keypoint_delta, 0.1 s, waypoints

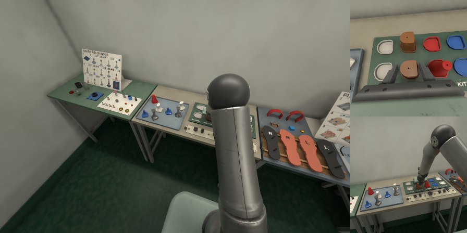R 248 653 600, 20 79 58, 95 0 -32, 58. Base. Camera 706, 0 75 66, 100 0 0

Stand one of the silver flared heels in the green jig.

R500493500500500500500500500 B500499500
